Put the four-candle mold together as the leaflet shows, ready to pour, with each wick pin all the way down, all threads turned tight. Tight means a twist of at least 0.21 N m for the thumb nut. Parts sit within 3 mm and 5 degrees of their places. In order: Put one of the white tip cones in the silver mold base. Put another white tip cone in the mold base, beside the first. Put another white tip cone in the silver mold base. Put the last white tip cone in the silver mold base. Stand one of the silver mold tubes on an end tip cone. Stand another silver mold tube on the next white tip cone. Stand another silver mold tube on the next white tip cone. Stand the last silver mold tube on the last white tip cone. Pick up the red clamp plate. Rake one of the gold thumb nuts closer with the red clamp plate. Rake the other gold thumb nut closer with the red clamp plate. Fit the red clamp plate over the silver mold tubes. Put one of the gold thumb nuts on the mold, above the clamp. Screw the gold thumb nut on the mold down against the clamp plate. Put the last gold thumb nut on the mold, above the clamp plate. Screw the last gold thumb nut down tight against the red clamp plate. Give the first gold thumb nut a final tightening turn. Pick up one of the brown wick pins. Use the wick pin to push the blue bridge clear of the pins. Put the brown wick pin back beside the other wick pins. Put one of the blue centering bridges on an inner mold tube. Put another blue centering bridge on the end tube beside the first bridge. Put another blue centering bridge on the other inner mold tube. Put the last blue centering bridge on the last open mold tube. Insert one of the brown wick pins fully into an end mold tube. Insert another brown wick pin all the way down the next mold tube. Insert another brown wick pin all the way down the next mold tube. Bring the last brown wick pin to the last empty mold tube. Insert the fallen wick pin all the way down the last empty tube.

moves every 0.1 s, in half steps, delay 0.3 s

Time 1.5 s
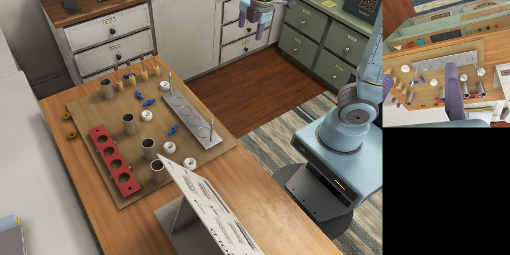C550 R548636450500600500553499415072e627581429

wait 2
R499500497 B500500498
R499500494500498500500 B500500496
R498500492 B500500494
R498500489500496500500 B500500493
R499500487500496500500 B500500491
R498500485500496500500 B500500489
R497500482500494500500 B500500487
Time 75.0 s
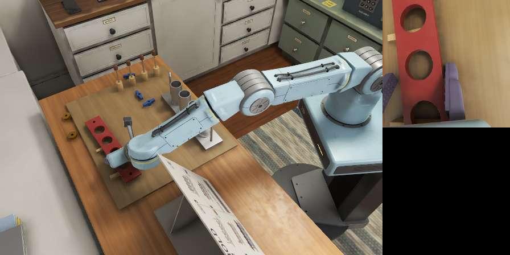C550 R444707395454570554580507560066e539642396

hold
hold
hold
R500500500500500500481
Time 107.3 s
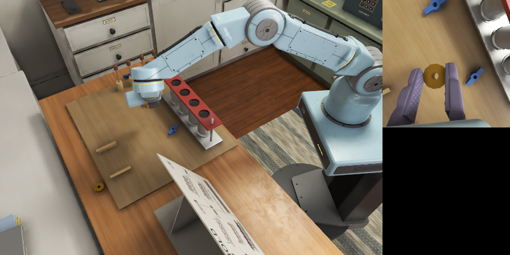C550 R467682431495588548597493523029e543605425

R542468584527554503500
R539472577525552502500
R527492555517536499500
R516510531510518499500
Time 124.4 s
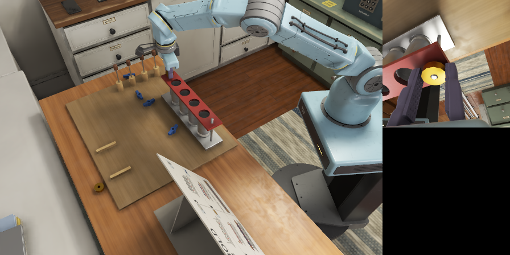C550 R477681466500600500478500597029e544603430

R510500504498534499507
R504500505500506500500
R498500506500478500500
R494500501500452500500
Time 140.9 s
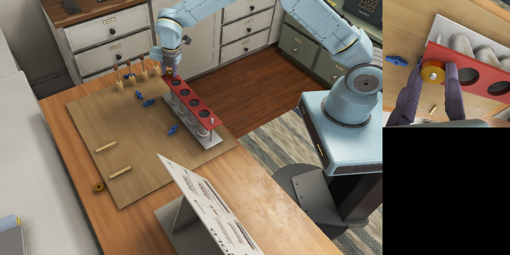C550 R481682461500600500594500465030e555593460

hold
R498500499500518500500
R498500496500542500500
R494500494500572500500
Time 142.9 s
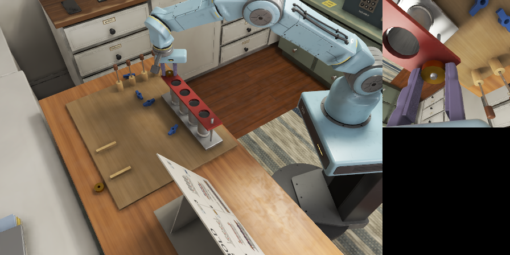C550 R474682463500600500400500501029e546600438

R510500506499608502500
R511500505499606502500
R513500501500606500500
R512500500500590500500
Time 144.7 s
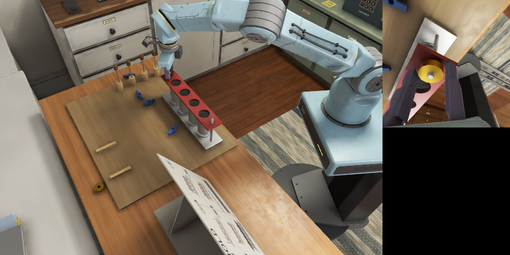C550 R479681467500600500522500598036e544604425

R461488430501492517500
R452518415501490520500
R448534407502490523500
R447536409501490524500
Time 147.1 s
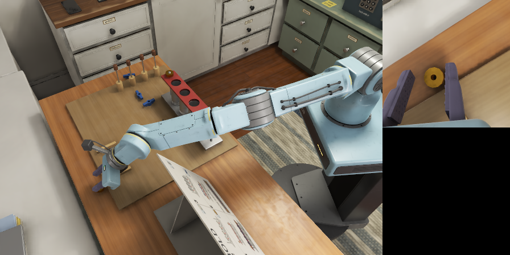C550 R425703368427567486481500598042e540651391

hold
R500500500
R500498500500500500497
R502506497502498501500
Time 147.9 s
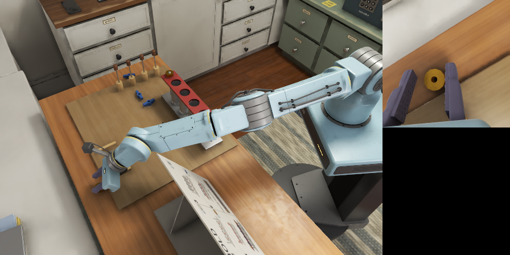C550 R425706367426565485480500598039e540653391

R500508500500500500481
hold
hold
hold
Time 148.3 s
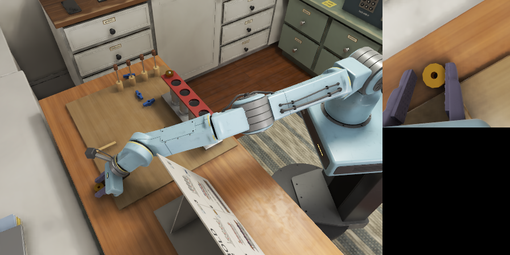C550 R426710366426565484479500598039e540655390

hold
hold
hold
hold
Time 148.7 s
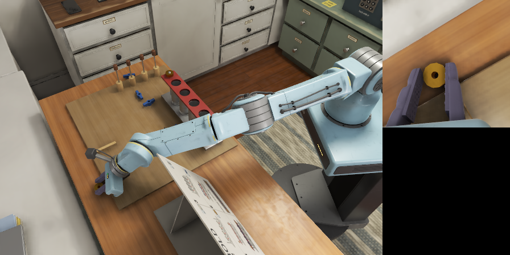C550 R426710366426565484479500598029e540655390

R501484498500496496500
R504468500503492492500
R520466510506484490500
R540478516510476488500
R549480517511470486500
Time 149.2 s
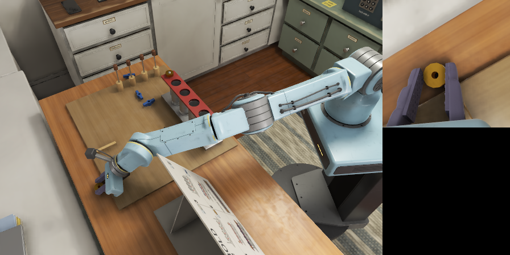C550 R426709366427566484478500597029e540654391

R560478522514464483500
R576474530517454477500
R586470533519448474500
R586470536521448475500
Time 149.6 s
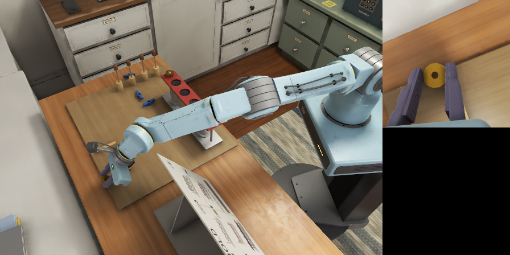C550 R433703369436573477462496592029e541637391

R587472539522448474500
R590470538522446474500
R590468541515446476500
R590468541507446481500
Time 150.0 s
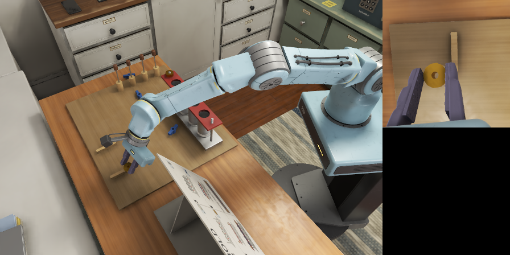C550 R450696376459586469430493571029e544617398

R588466540494446487500
R587464534481446493500
R586464533473446494500
R586464533468446494500
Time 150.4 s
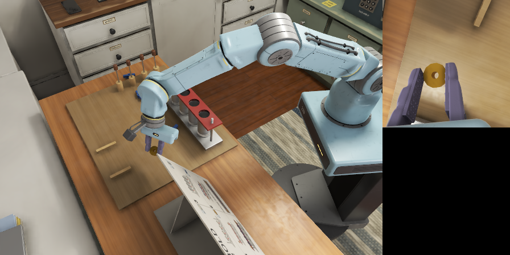C550 R469689384486594467407499536029e549603405

R587464534467446496500
R584464535467448496500
R584464535468448494500
R583464537468448494500
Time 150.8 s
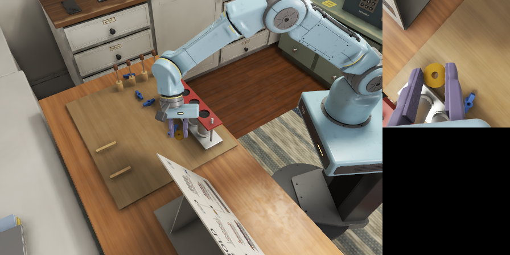C550 R488681392507586449400506496029e553592422

R569478530474458496500
R542502520485474498500
R521512508492486497500
hold
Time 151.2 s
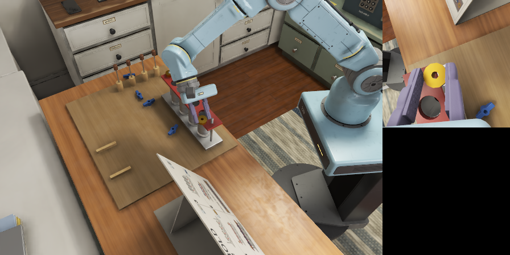C550 R506673399532571437410503457029e556587437

hold
hold
R499502502
R501506503499500502500
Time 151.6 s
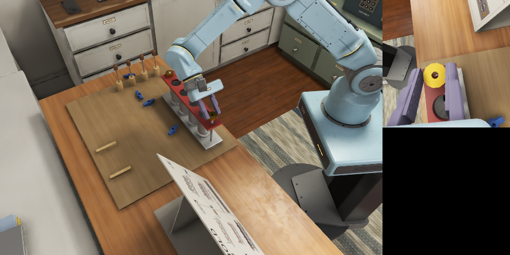C550 R512673402541566437416500446029e555588441

R504508505498500503500
R504506505
R501504503
R499506502
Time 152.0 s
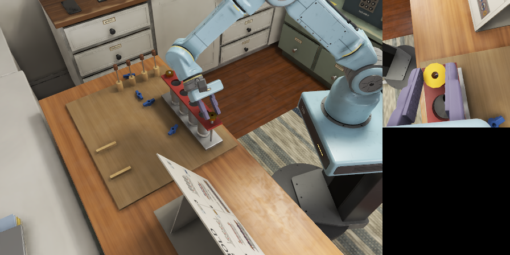C550 R512674402540566436416500446029e555588441

R499508502
R500506500
R500506500
hold
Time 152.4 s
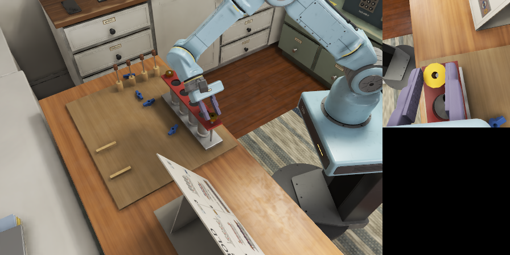C550 R513676403540566436416498446029e555588442

hold
hold
R500504500
R500510500
R500512500
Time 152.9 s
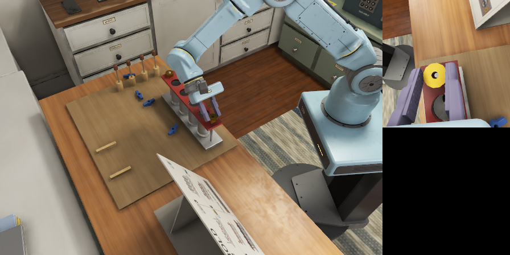C550 R513677403540566436416498446029e554589442

R501510503500500500510
R502508501500500500509
hold
hold
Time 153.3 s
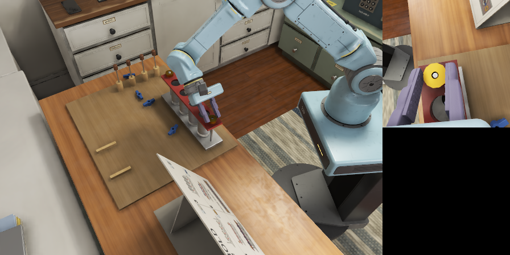C550 R512678403540566436416498446029e554590442

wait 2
R502498501
R500490500500498500500
R500470500501496503500
R503454502502490504500
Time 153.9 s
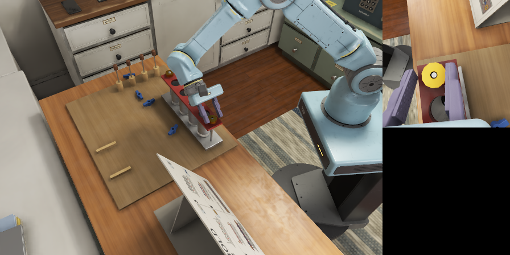C550 R512679403540565436416498446038e553590442

R505468503506470509500
R506492506510450514500
R506506509511442516500
R506504509511440516500
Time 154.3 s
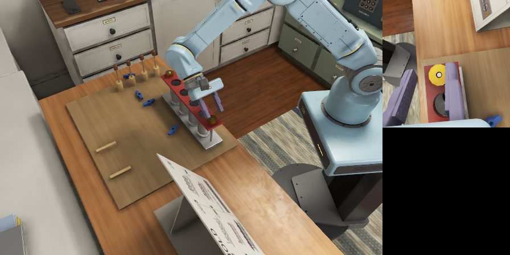C550 R513672403542567439419497441038e556588441

R506504509513440518500
R505504508513440518500
R504504509510440518500
R504504509508440517500
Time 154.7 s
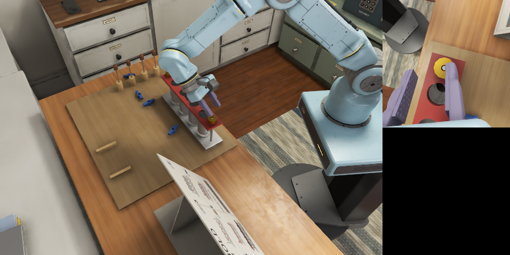C550 R514673405554577466453495412038e554588437

R502502508504440517500
R500502507498442518500
R500504507496440517500
R501504506496440517500
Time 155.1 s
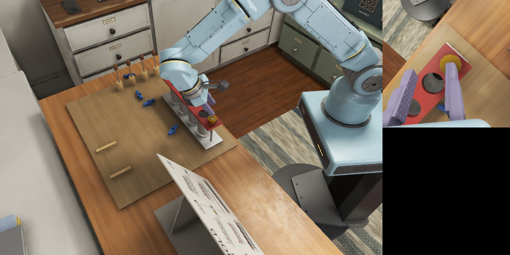C550 R515674407551586496497497400038e556587431

R500504504495440516500
R500500504495440516500
R500502504495440516500
R501502503491440513500
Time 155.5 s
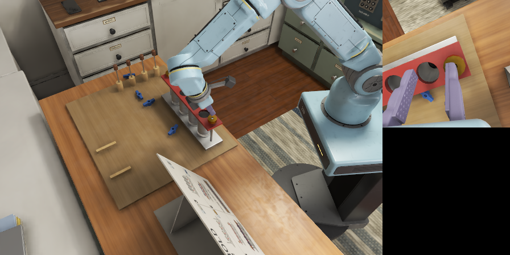C550 R515674409537592514542496409038e559583429

R501502503491440511500
R501502503490440508500
R501502503490440505500
R499502502488440504500
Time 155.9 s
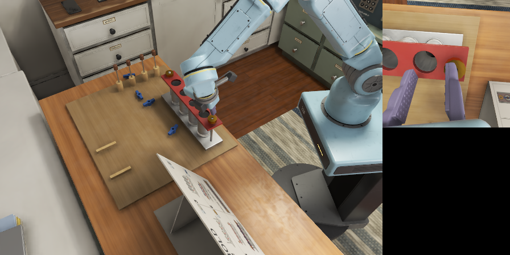C550 R515675410519596521579498438038e564578429

R502502501488440504500
R503502499489440502500
R503500499490440501500
R502502501490440501500
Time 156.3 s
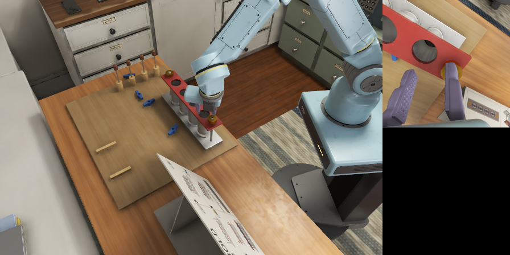C550 R515675410506598518598498481038e568575433

R502502501491440499500
R504502500492438497500e500504538
R504502500493438496500
R503502502493440496500
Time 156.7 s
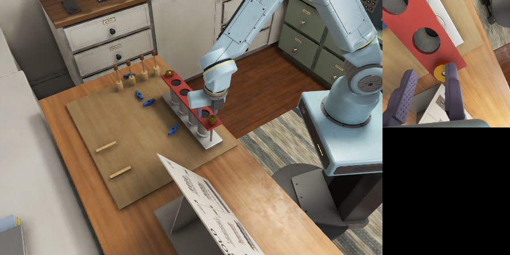C550 R515676410498599511596499527038e570573439

R506502499493438493500
R506504499493442493500
R502506501495454497500
R502506501497468498500
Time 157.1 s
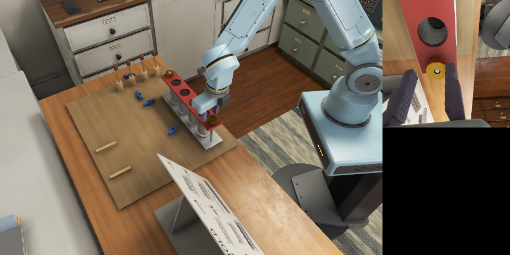C550 R516676410497600505573499568038e570574446

R503504499498484499500
hold
hold
hold
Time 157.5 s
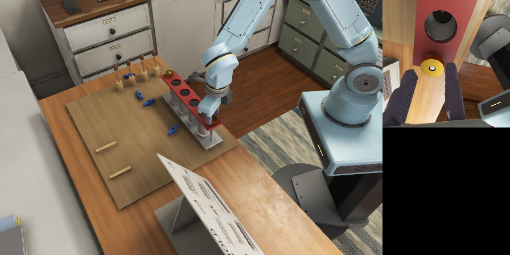C550 R517677410499600500548500588038e568577452

R497504501498500499500
R496510502
R496514502
R500514500
R501508498
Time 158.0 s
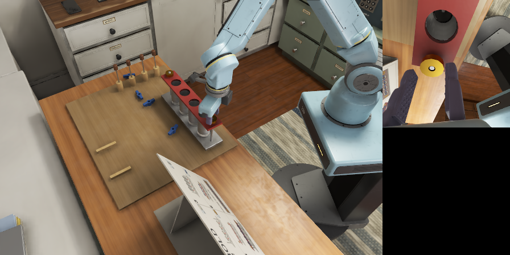C550 R517677410500600500548500588038e568577452

hold
hold
R498500496501502498500
R497500493501502498482
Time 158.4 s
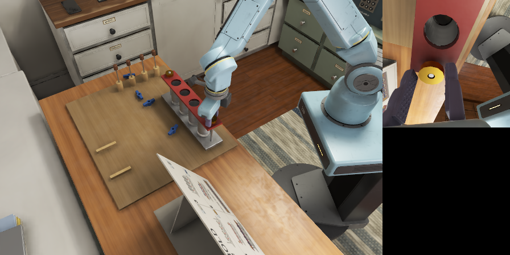C550 R517680410500600500548500588038e567578452

hold
hold
hold
hold
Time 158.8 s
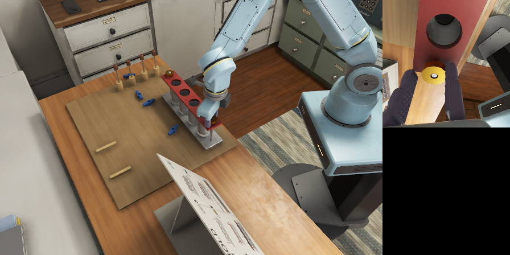C550 R516680409501600500548500587038e566579452

hold
R500500500500504500500
R503500499500524500490
R505500496499550502500
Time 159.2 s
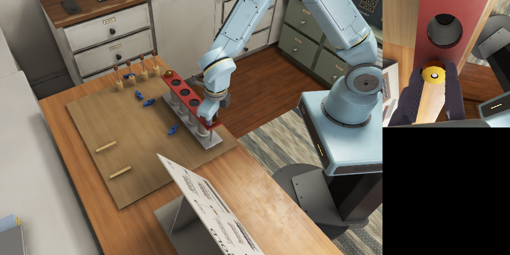C550 R516680409501600500548500587028e566579452

R507500493500578500500
R506500490500596500500
R505500489499604502500
R503500488499608502500
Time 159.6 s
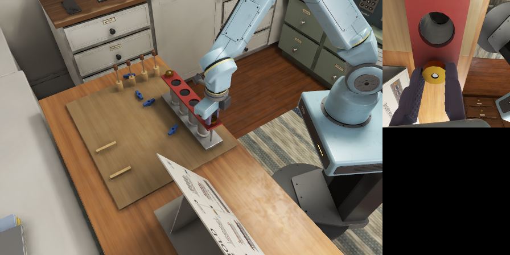C550 R517680409500600500565500576027e567578450

R500500486500610500500
R497500486499612502500
R493500486499612502500
R489500488500614500500e502498463
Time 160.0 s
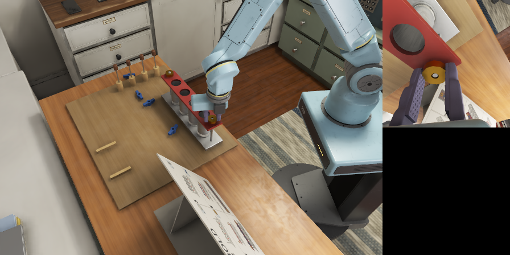C550 R518680407500600500600500510027e569574442

R488500490499614502500e503500466
R484500492499614502500e502500463
R482500495500616500500e500500462
R481500500499616502500e502502463
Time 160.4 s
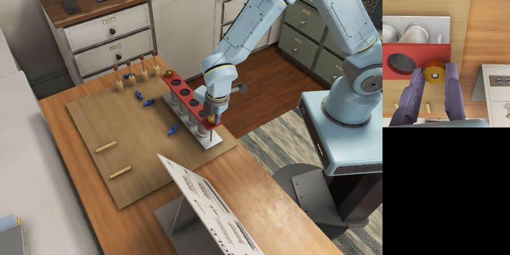C550 R517680404501600500572499431027e570573433

R482500503499614502500e503502466
R482498505500614500500e500504467
R485498509500614500500
R485498512499614502500
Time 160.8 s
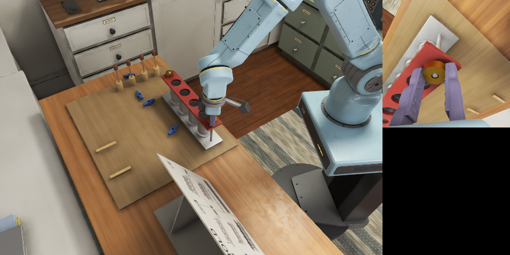C550 R515680403501600500492500400027e571573424

R488498516500616500500
R491498518500616500500
R494498517502616501500
R498500518500614500500
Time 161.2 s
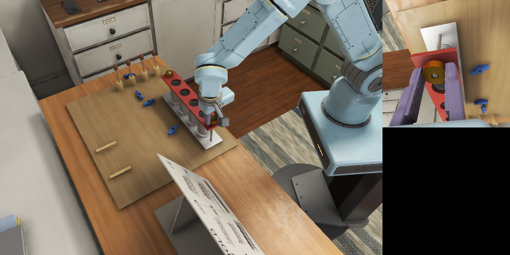C550 R512680404501600500418500443027e571574417

R501500517500616500500
R505500518502616501500
R507500514500616500500
R511500512500616500500e511506464
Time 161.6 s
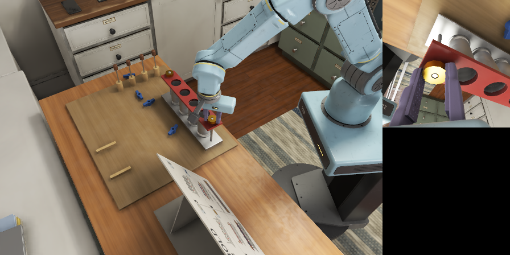C550 R511680407501600500408501538027e573575409

R511500509500602500500e510506469
R508500505500576500510
R506498506500546500509
R504500509500518500500
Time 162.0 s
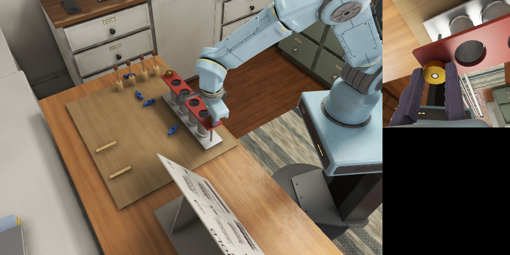C550 R513680409500600500469500595027e575576401

hold
hold
hold
hold
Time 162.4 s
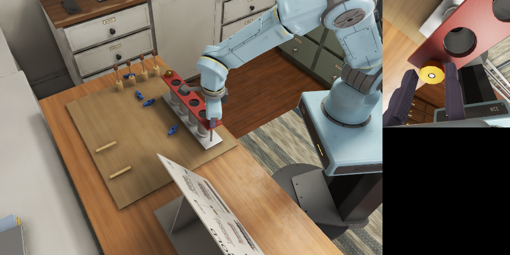C550 R514680411500600500498500600037e576577397

hold
R496500500500476500500
R492500497500448500500
R487500494500418500500
R485500493501396498500
R485500490502386501500
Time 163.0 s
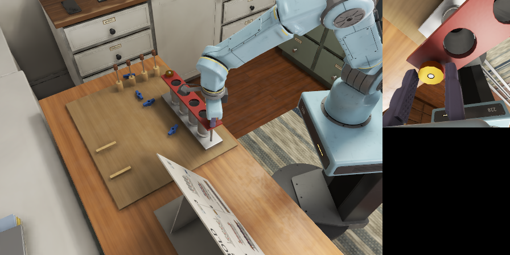C550 R514680410500600500491500600036e576577398

R489500488500384500500
R494500484500384500500
R494500484500384500500
R499500483500386500500
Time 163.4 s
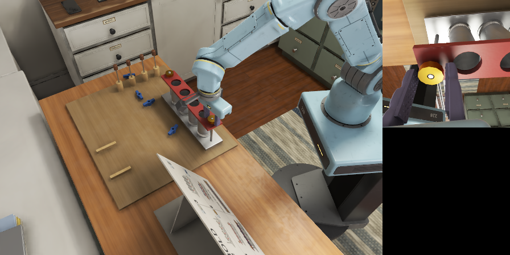C550 R511680409500600500427500568036e573576405

R504500483500386500500
R507500485502384501500
R509500487502386501500e496496536
R513500487501384498500e495496537
